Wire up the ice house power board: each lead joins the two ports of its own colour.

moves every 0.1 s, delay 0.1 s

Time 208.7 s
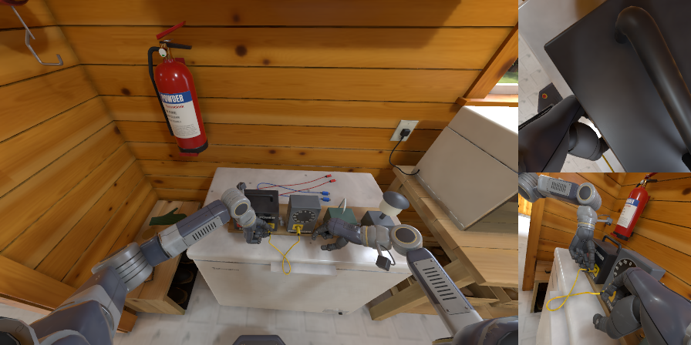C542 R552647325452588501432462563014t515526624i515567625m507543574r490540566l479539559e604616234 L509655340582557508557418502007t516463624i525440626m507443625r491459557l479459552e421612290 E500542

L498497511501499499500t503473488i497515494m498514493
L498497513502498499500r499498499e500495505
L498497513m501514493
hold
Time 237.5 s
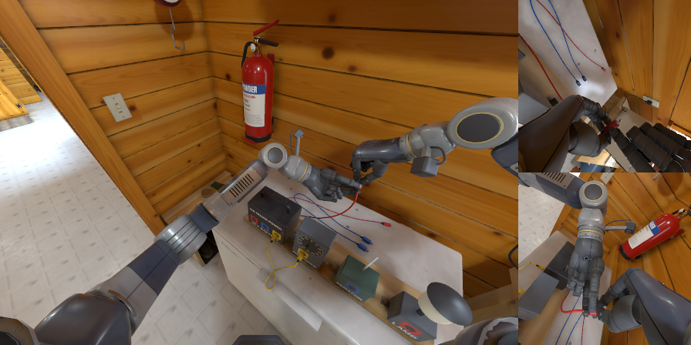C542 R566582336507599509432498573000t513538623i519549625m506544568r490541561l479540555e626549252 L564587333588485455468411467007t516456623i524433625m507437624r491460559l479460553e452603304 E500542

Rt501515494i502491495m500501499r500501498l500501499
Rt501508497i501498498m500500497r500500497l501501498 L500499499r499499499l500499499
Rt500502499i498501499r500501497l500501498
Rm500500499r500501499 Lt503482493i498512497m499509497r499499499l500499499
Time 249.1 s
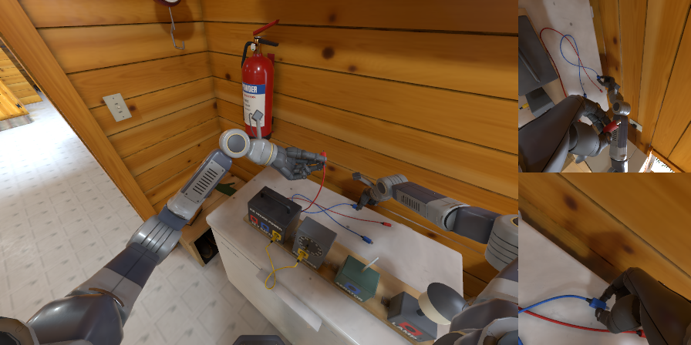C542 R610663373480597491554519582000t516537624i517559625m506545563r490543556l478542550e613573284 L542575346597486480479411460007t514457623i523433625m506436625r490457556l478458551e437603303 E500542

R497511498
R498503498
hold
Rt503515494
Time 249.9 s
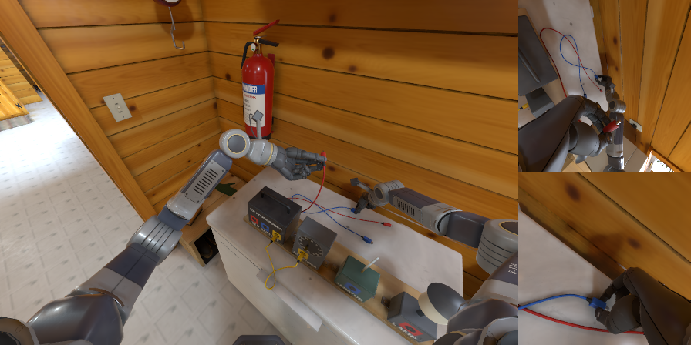C542 R611667372480598491553518583000t516537623i517559625m506545563r490543556l478542550e613577284 L542575346597485480478411460007t514457623i523433625m506436625r490457556l478458551e437603303 E500542

R523491489505495498500
R525498488504495497500
R522504489504496498500e506506486
R517508492504497499500
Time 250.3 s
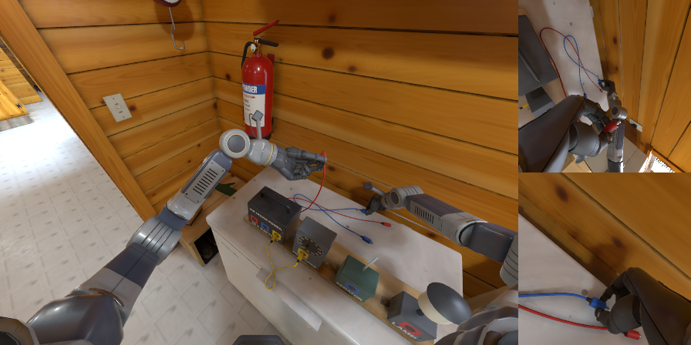C542 R621665368484599496548512587000t516537623i517559625m506545563r490543556l478542550e617577277 L542575346597486480478411460007t514457623i523433625m506436625r490457556l478458551e437603303 E500542

R512509495502498499500
R505505497501499499500
hold
hold
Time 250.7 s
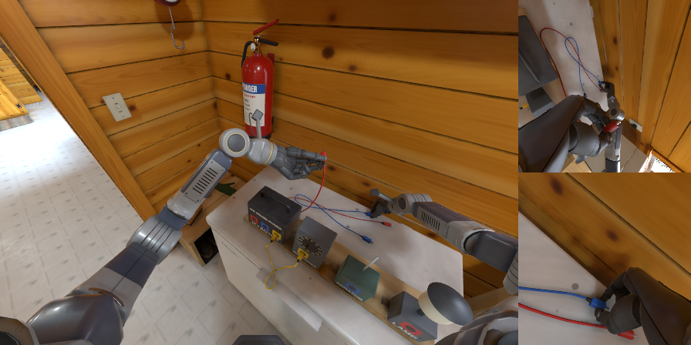C542 R625667367485599499546508588000t517537623i517559625m506545563r490543556l478542550e618580273 L542574346597485480478411460007t514457623i523433625m506436625r490457556l478458551e437603303 E500542

hold
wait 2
Rt501508498i501491497
Rt500499500i500499500
Rt500499500i500501500
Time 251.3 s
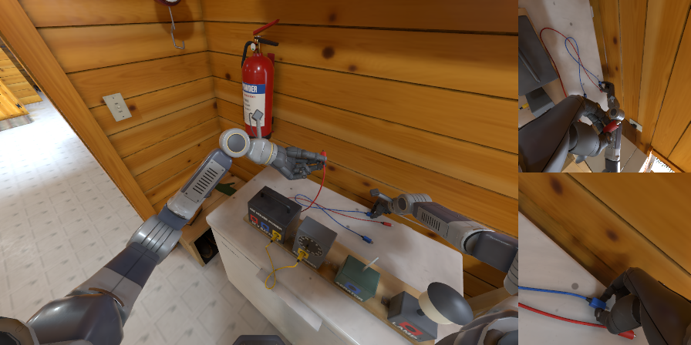C542 R626667367485599499546508588001t516536624i517559625m506545563r490543556l478542550e618580273 L542574346597485480478411460007t514457623i523433625m506436625r490457556l478458551e437603303 E500542

Rt500498500i500503500
Rt500497500i500504500
hold
hold
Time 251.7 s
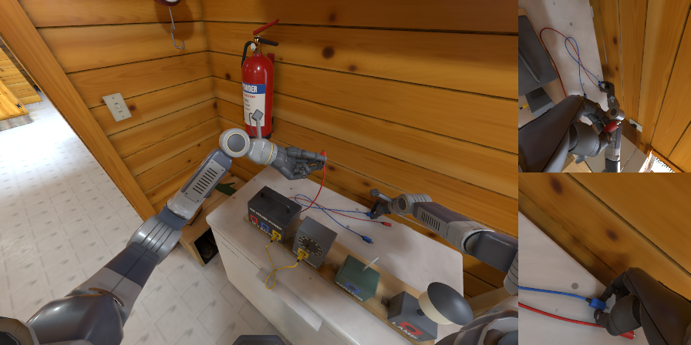C542 R626668367485599499546508588006t516533624i517562625m506545563r490543556l478542550e618580273 L542574346597485480478411460007t514457623i523433625m506436625r490457556l478458551e437603303 E500542

hold
R499496499i499502500
R499491499
R499486499t500499500m500499504r500499502l500499501
R498485499t499498500m500499506r500498506l501498505
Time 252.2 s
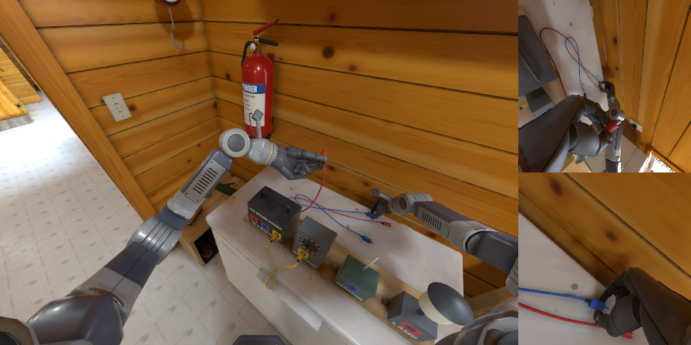C542 R626666367485599499546508588008t516532624i516565625m506545563r490543556l478542550e619579273 L542574346597485480478411460007t514457623i523433625m506436625r490457556l478458551e437603303 E500542

R500485497500499500500t499497500r500498504l500498504
R504486494501499501500m500500503r500497504l500498505
R511486490502497502500i499500500m500500502r500498504l500500503
R518486485504495504500m500500502l500500503
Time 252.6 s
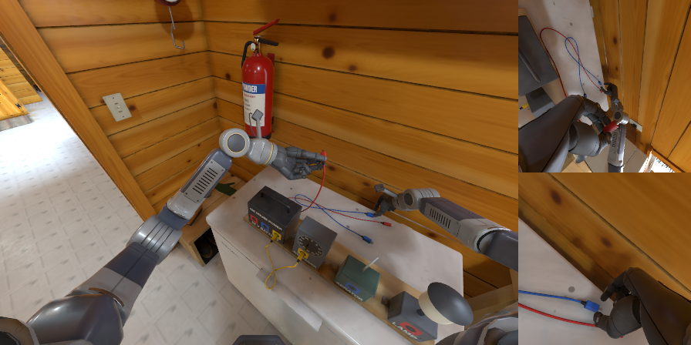C542 R627660366484599499545508589010t515529624i516565625m507543568r490541561l478540555e621576270 L542574346597485480478411460007t514457623i523433625m506436625r490457556l478458551e437603303 E500542

R523489481505494505500m500500502e505512473
R526493478506494505500t500500501m500500502r500500502e503517476
R524499480505494505500m500500502l501500501e499519482
R518505484504495504500m500500502r500501502l501499501
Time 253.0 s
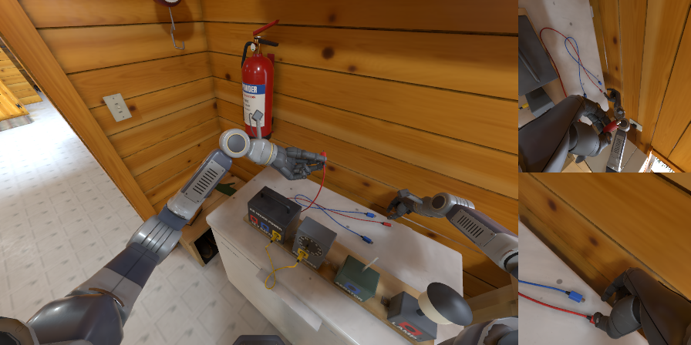C542 R636656359478597505537504593011t515529624i515565625m507543571r490539565l478540558e623581259 L542575346597485480478411460007t514457623i523433625m506436625r490457556l478458551e437603303 E500542

R510506490503497502500m500500502r500501501
Rm500500502l500500501
R500499499
hold
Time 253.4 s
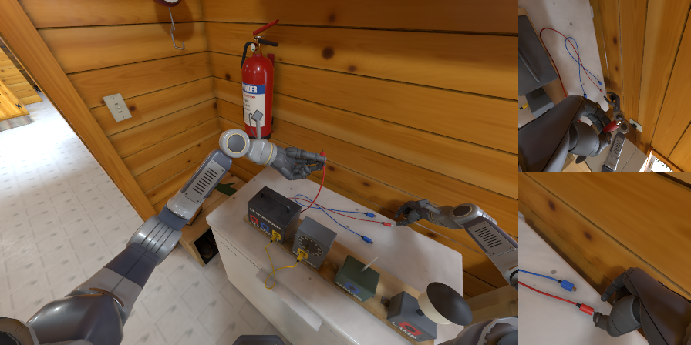C542 R641658355473596508533502594011t515529625i515565625m507543573r490540566l479539559e622587255 L542575346597486480479411460007t514457623i523433625m506436625r490457556l478458551e437603303 E500542

hold
R494508501500499500500
R489516503
R490517503
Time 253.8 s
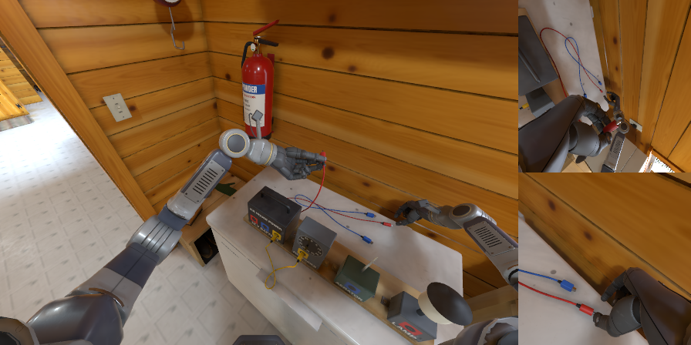C542 R641659355473596507532502595011t515529625i515565625m507543574r490540566l479539560e621588256 L542575346597485480478411460007t514457623i523433625m506436625r490457556l478458551e437603303 E500542

R495513501
R498511499
R498509499
R498507499
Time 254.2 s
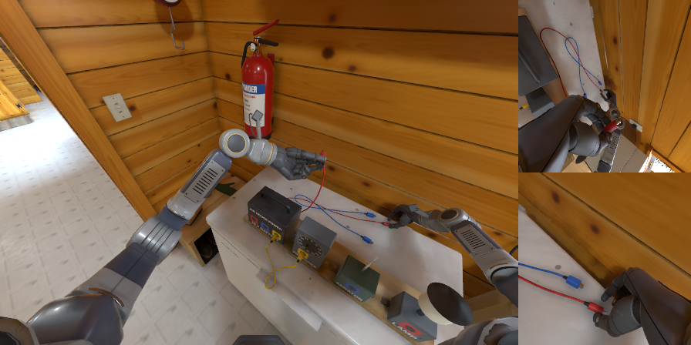C542 R639666356473596507532502595011t515529625i515565625m507543574r490540566l479539560e619592258 L542575346597485480478411460007t514457623i523433625m506436625r490457556l478458551e437603303 E500542

R499504499
hold
hold
Rt499500499
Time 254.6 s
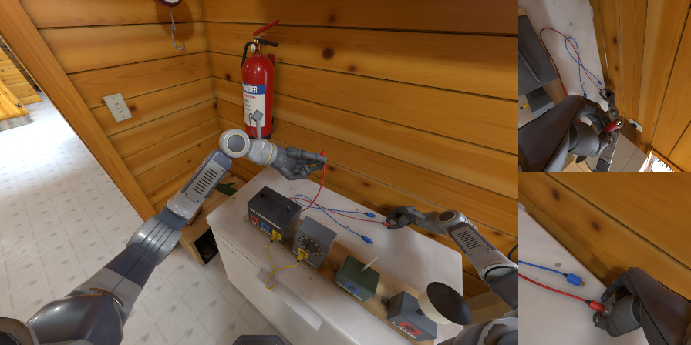C542 R639668356473596507532502595011t516529625i515565625m507543574r490540566l479539560e619593259 L542575346597485480478411460007t514457623i523433625m506436625r490457556l478458551e437603304 E500542

hold
R499502498t499505500i500497501
Rt499504500i500497500
Rt500504500i500496500
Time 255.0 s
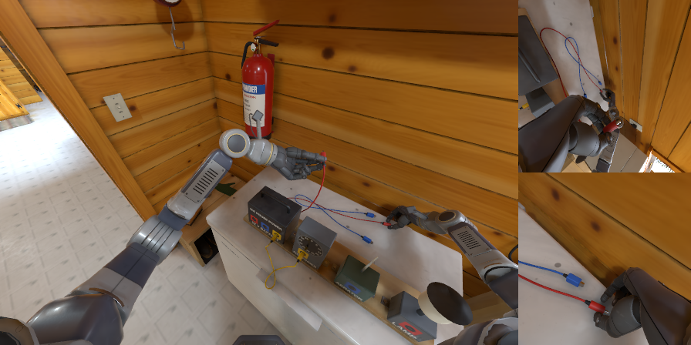C542 R639668357474596508532501595008t515531624i515563626m507543574r490540566l479539560e619593259 L542575346597485480478411460007t514457623i523433625m506436625r490457556l478458551e437603304 E500542

Rt500504500i501494500
hold
Rt500504500i501493499
Rt501500500
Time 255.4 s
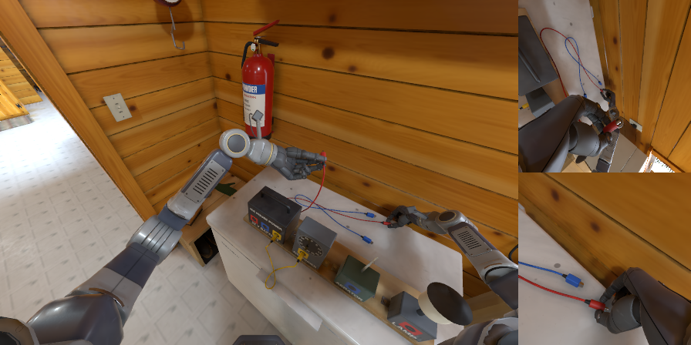C542 R639668357474596508532501595003t515534624i516561627m507543574r490540566l479539560e619593259 L542575346597485480478411460007t514457623i523433625m506436625r490457556l478458551e437603303 E500542

Rt501507498i502490497r500500499l500500499
Rt501514495i502484494m500500497r500500497l500500497
Rt502520492i503480492l501500497
Rt502519493i503481493m500500497r500500497
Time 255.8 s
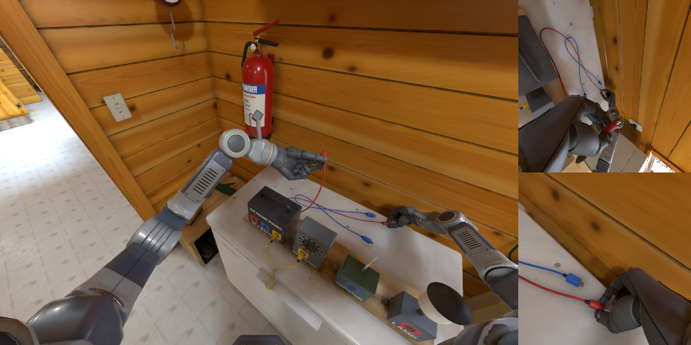C542 R639668357474596508532501595001t515535624i516558626m507543572r490540564l478539558e619593259 L542575346597485480478411460007t514457623i523433625m506436625r490457556l478458551e437603304 E500542

Rm500500497r500500497l501501498
R498502498m500500497r500500497l501500498
Rm500500497r500500497l500500498
Rm500500497r500500497l500500498
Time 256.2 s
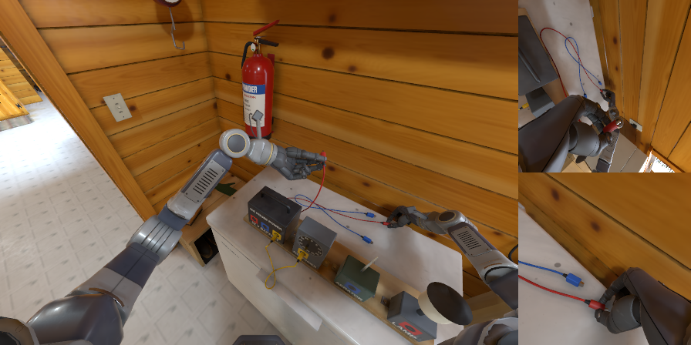C542 R639668357474596508532501595000t515535624i516558626m507543568r490540561l479540555e619593259 L542575346597485480478411460007t514457623i523433625m506436625r490457556l478458551e437603304 E500542

hold
Rm500500497r500501497l500501498e497506502
Re493513501
Re491517501
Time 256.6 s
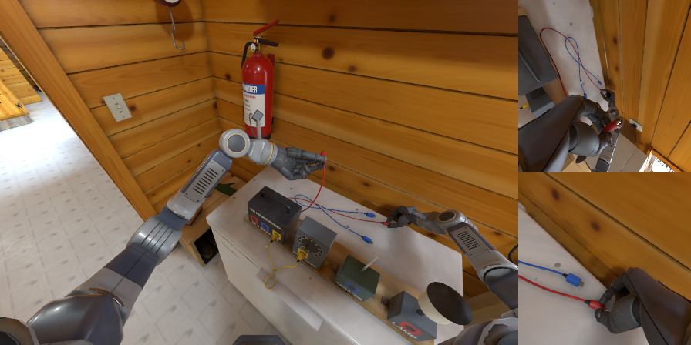C542 R639668357474596508532501595001t515535624i516558626m507543565r491541558l479540553e618594259 L542575346597485480478411460007t514457623i523433625m506436625r490457556l478458551e437603304 E500542

Rm500501498r499501499l500501499e490518501
Re489518502
Re488517503
Rr500502499e488516505
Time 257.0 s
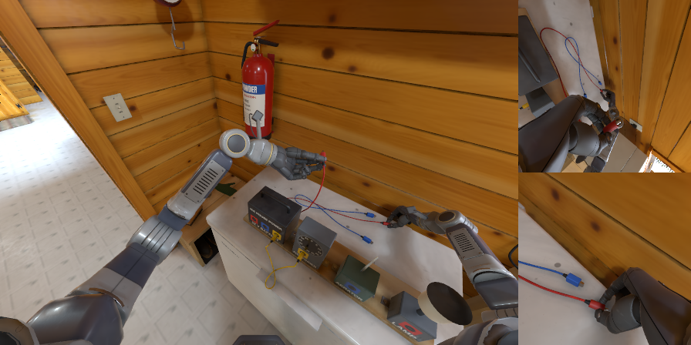C542 R639668357474596508532501595001t515535624i516558626m507544563r490542557l478542551e614601258 L542575346597485480478411460007t514457623i523433625m506436625r490457556l478458551e437603304 E500542

Re488515506
Re487515506
Re487514507
Re486514509
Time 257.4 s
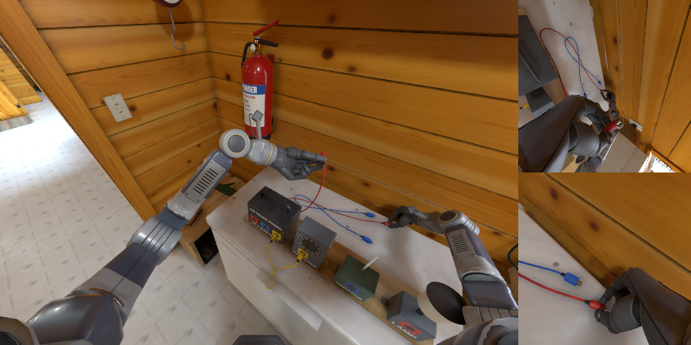C542 R641667357475596508533500595001t515535624i516558626m507544563r490543556l478542551e609608260 L542575347597486480479411459007t514457623i523433625m506436625r490457556l478458551e437603304 E500542

R500500501500500499500 B500500500
L497500503 B500500500
R499499502500500500500
hold
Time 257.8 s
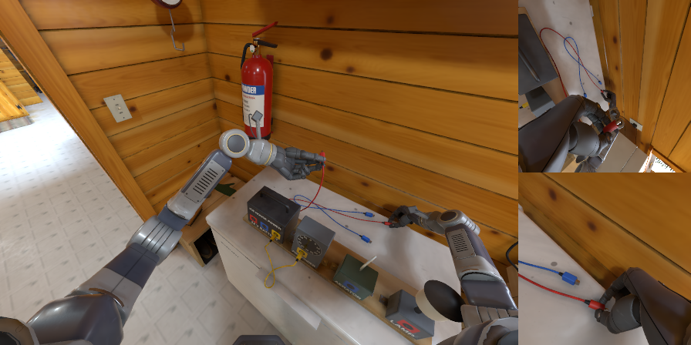C542 R640667357475596508533501595001t515535624i516558626m507544563r490543556l478542551e609608261 L541575347597486480478411459007t514457623i523433625m506436625r490457556l478458551e437603305 E500542

hold
R499500501
Re504495499
Re507492498
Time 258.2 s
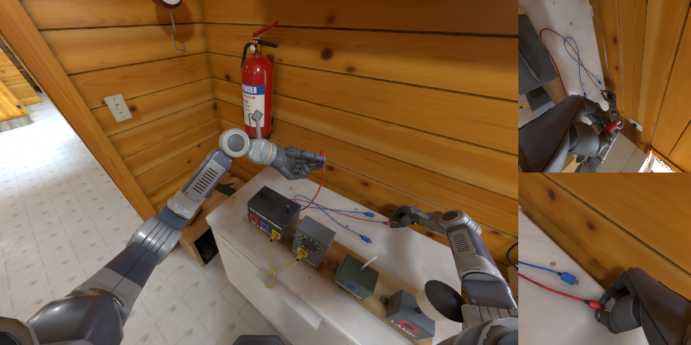C542 R641667357474596508533500595001t515535624i516558626m507544563r490543556l478542551e609608261 L542575347597486480478411459007t514457623i523433625m506436625r490457556l478458551e437603305 E500542

hold
hold
R499498496
hold
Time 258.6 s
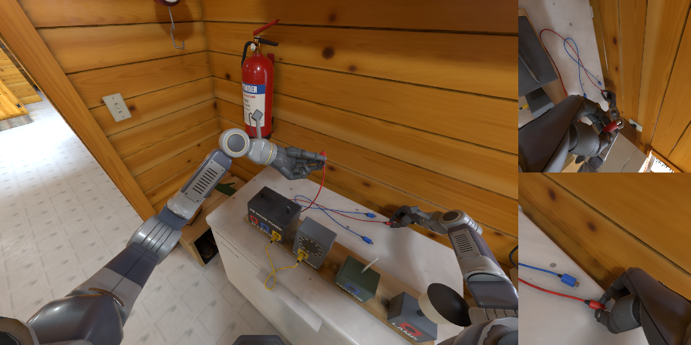C542 R641667356475596508532501595001t515535624i516558626m507544563r490543556l478542551e611606258 L542574346597485480478411460007t514457623i523433625m506436625r490457556l478458551e437603303 E500542

hold
R499499500t501514495i502487495m500501500l500500499
Rt500509497i501492497
hold
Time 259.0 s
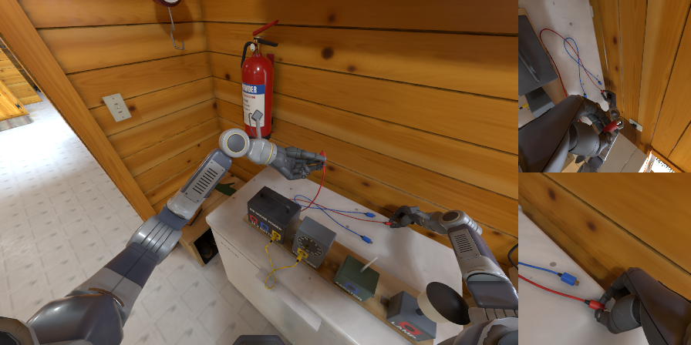C542 R641667356474596508533501595002t515535624i516558626m507545563r490543556l478542551e611606259 L542575346597485480478411460007t514457623i523433625m506436625r490457556l478458551e437603303 E500542

R499498498
R499494498e500495502 L499494498e501495500
R499487499e500488502 L499488499e501488500
R499480499e500482502 L499481499e501482501
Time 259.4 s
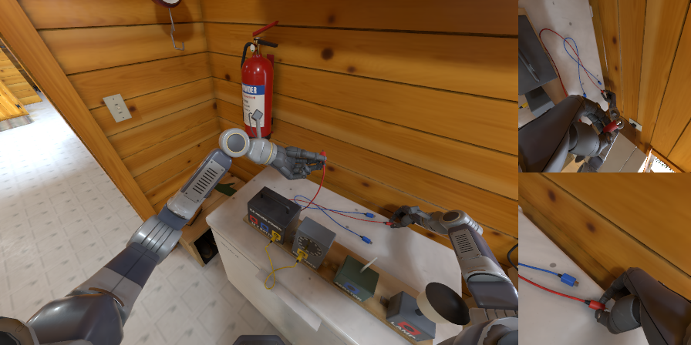C542 R641667356474596508533501595002t515535624i516558626m507545563r490543556l478542550e611606258 L542574346597485480478411460007t514457623i523433625m506436625r490457556l478458551e437603303 E500542

R498476499e501479501 L498476498e501478502
R498474499e501479501 L498475498e501477502
R499477499e500480502 L499478499e501479501
R499481499e499481503 L499481499e501481500
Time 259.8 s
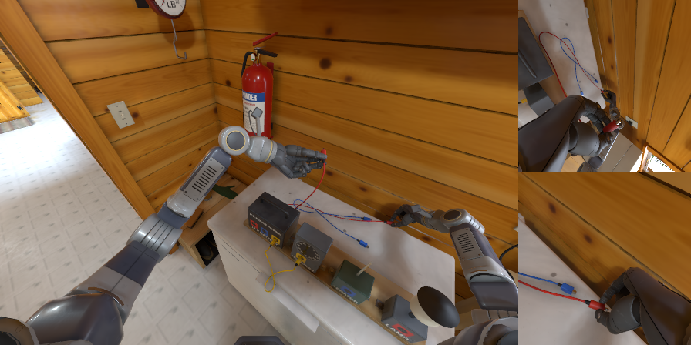C542 R641665356475596508533501595002t515535624i516558626m507545563r490543556l478542550e611606258 L542573346597486480479411460007t514457623i523433625m506436625r490457556l478458551e437603304 E500542

R499481499e499480503 L499481499e501481500
R498480499e500479502 L499480499e500480500
R498479499e500479502 L499480498e500480500
R499478498e500480502 L498479498e501480500
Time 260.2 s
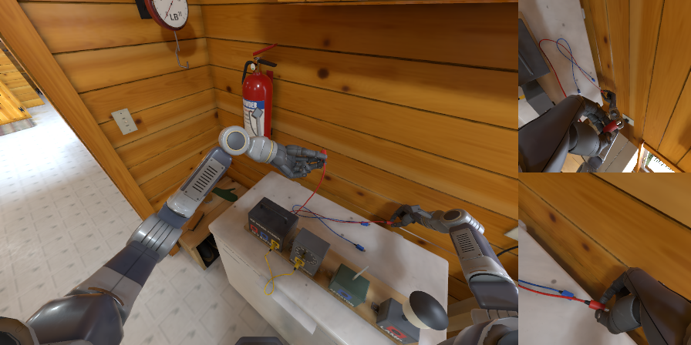C542 R641666356474596508533501595002t515535624i516558626m507545563r490543556l478542550e611606258 L542573346597485480478411460007t514457623i523433625m506436625r490457556l478458551e437603304 E500542

R499478498e499480502 L498480498e501480500
R499478499e500479503 L499479498e501479500
R498479499e500479503 L499479499e501479500
R499480499e499479503 L499480499e501479500
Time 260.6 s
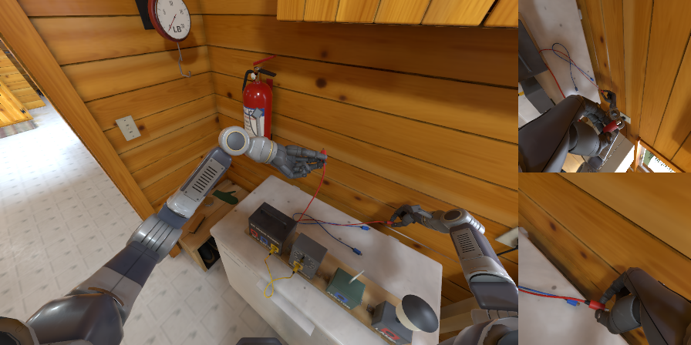C542 R641665356475596508533501595002t515535624i516558626m507545563r490543556l478542550e611607258 L542573346597485480478411460007t514457623i523433625m506436625r490457556l478458551e437603304 E500542

R499483499e499480504 L498484499e500482498
R498489499e499485504 L498490498e500487498
hold
L499499499
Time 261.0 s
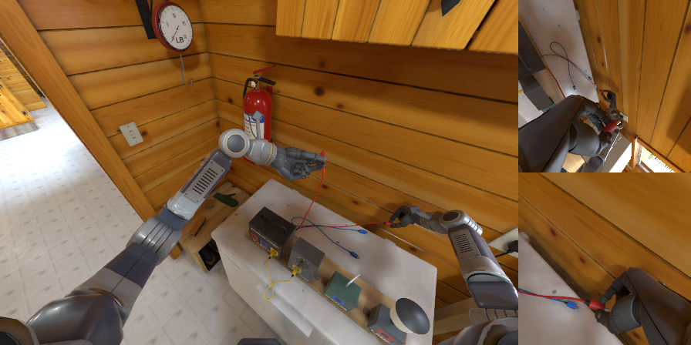C542 R641667356474596508532501595002t515535624i516559626m507545563r490543556l478542550e611606258 L542575346597485480478411460007t514457623i523433625m506436625r490457556l478458551e437603303 E500542

L499499499
hold
hold
hold
Rt502510497i501492498l500500501
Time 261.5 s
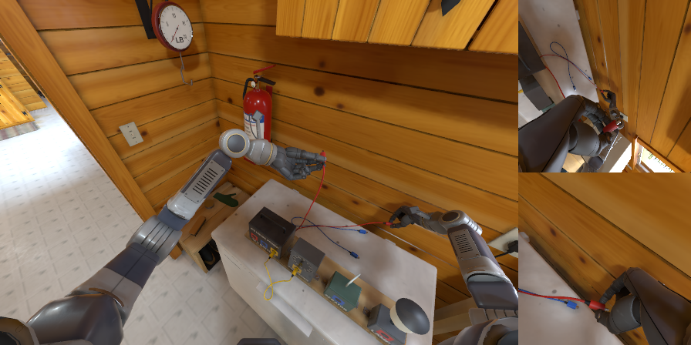C542 R641667356474596508532501595002t515535624i516559626m507545563r490543556l478542550e611606258 L542575346597485480478411460007t514457623i523433625m506436625r490457556l478458551e437603303 E500542

hold
hold
hold
hold
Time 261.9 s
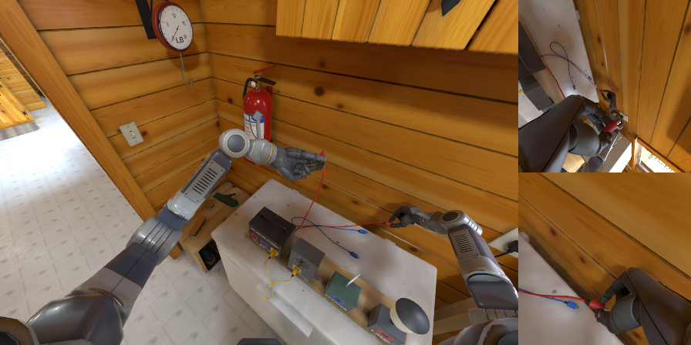C542 R641667356474596508533501595002t515535624i516559626m507545563r490543556l478542551e611606258 L542575346597485480478411460007t514457623i523433625m506436625r490457556l478458551e437603303 E500542

R499494498 L494499500
R499490498 L490499502
R499489499 L487499503
R498488499 L486499504
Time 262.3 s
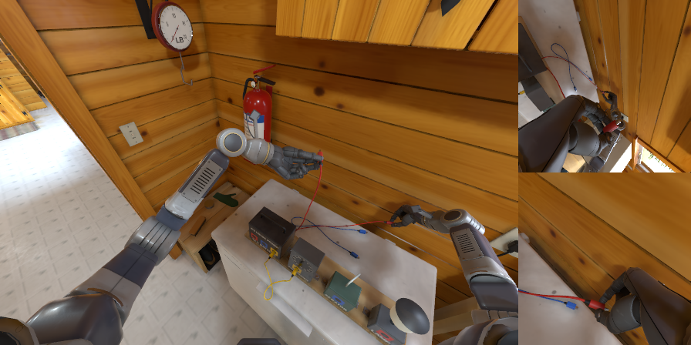C542 R641665356475596508533501595002t515535624i516559626m507545563r490543556l478542551e611605258 L539575347597486480479411460007t514457623i523433625m506436625r490457556l478458551e436603303 E500542

R499486496 L485499505
R500484494501499500500 L484500505
R502480491501498501500 L480501507
R502473489502498501500 L475501509
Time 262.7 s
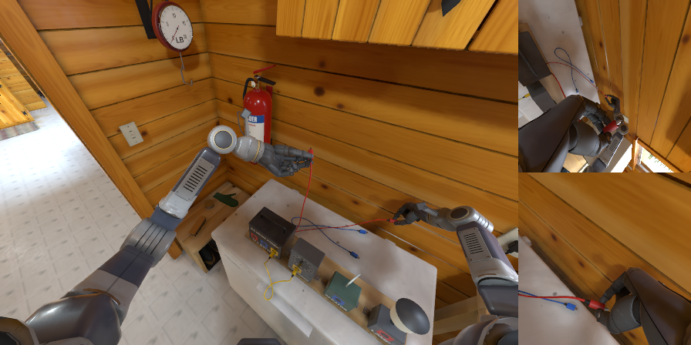C542 R641659354474596509532500595002t515535624i516559626m507545563r490543556l478542551e613605255 L533575350597485480478411460007t514457623i523433625m506436625r490457556l478458551e434603302 E500542

R503465485503497501500 L467502513
R504458480503496501500e509489483 L460504515
R504454478503495502500t501509497i502489496l501500500e510486483 L457504517
R504453478503495502500t501511497i502488496e509487485 L457504517
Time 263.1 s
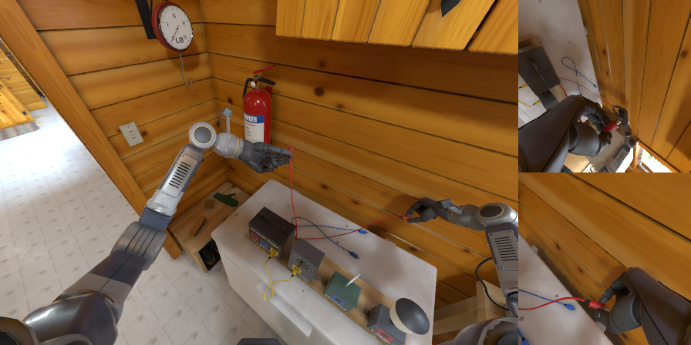C542 R643643348473596511527496596002t515535624i516559626m507545563r490543556l478542551e615602249 L518577357597485480478411460007t514457623i523433625m506436625r490457556l478458551e428604300 E500542

R505454478504494502500t501513495i502486495e508487487 L457505517
R506454477504494502500t501515495i502485495e508486488 L458505518
R506454477504495502500t501517494i503483494e508485489 L458505517
R505454477504495502500t502518493i504481493 L458505517
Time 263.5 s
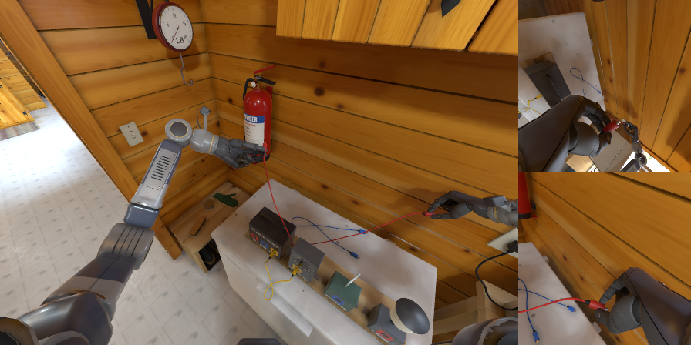C542 R646623338469594514519491598001t515536624i516559626m507545563r490543556l478542551e619596241 L500579365597485480478411460007t514457623i523433625m506436625r490457556l478458551e423603299 E500542

R505454476504494502500i503481493 L458505517
R505454476503494502500t502516494i502483493 L459505516e489485504
R506454476503495502500t502518493i501481492 L458505517
R505455477504495502500t502515495i503484494 L459505516
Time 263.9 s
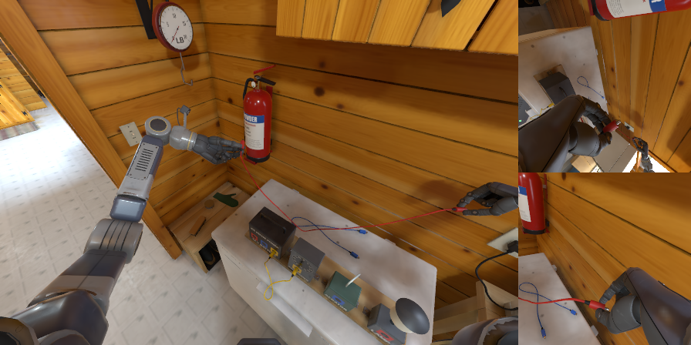C542 R649603328465592517511486598001t515536624i516558626m507545563r490543556l478542551e622590237 L482582373597485480478411460007t514457623i523433625m506436625r490457556l478458551e418598300 E500542

R504460479503495502500t502514495i503486495e506480496 L464504514
R504465482503496501500t502512496i502488496e506480497 L470504512
R503472486502497501500t501508497i501492497 L476503509
R502480489501498501500 L482501506
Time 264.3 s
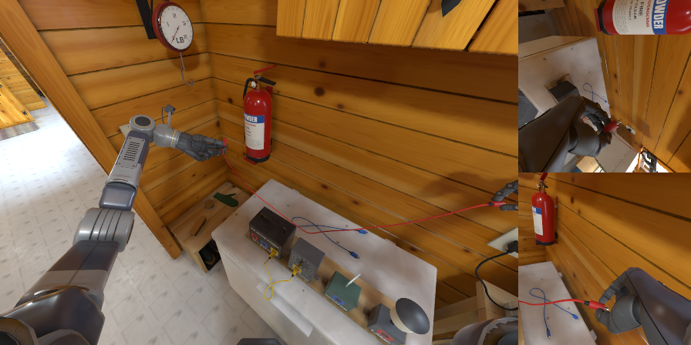C542 R651586320462591519505481598001t515536624i516559626m507545563r490543556l478542551e625581235 L467584380597485480478411460007t514457623i523433625m506436625r490457556l478458551e415591302 E500542

R500489494 L490500503
R499496497t501509498
hold
hold
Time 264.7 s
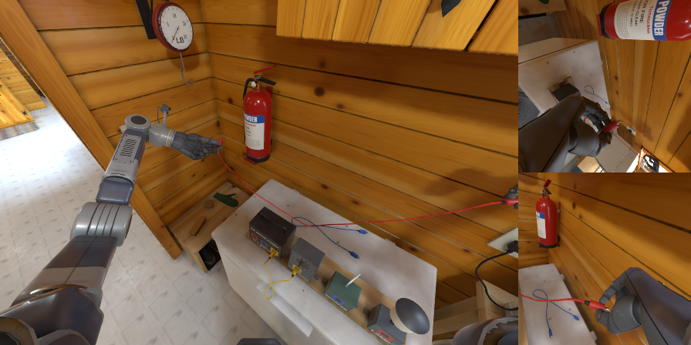C542 R652583318461590519504481598002t515535624i516559626m507545563r490543556l478542551e626578235 L463584381597485480478411460007t514457623i523433625m506436625r490457556l478458551e415587304 E500542

hold
hold
R498499499 L498500498
hold
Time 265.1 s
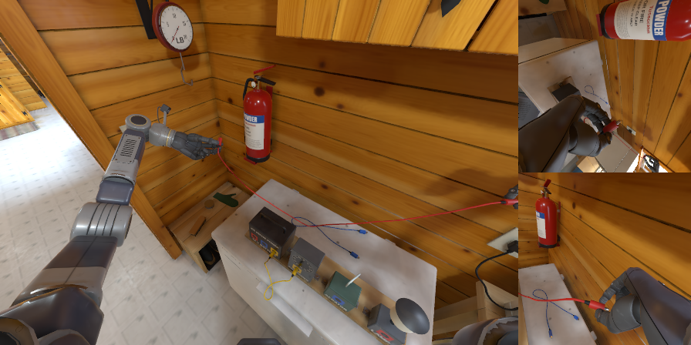C542 R652583318461590519504481598002t515535624i516559626m507545563r490543556l478542551e625578235 L463584381597485480479411460007t514457623i523433625m506436625r490457556l478458551e415587304 E500542

hold
hold
hold
hold
